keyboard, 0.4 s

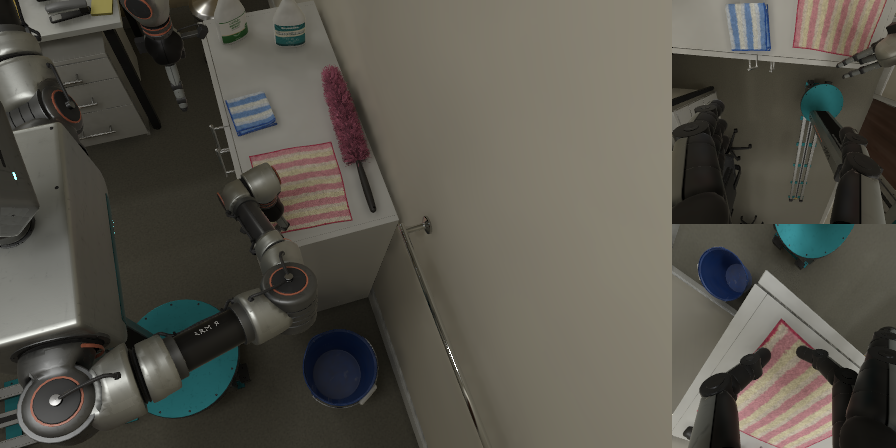R -128 1213 531, 0 100 0, -87 0 50, 29, tips 0 -24 145, 23 100 132, 0 22 147, -23 100 132. L -327 895 752, 0 100 0, 29 0 -96, 126, tips 0 76 145, 23 -74 147, 0 -74 147, -23 -74 147. Camera 2115, 4 92 40, 100 -5 0

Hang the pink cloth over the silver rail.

R> a1 f25
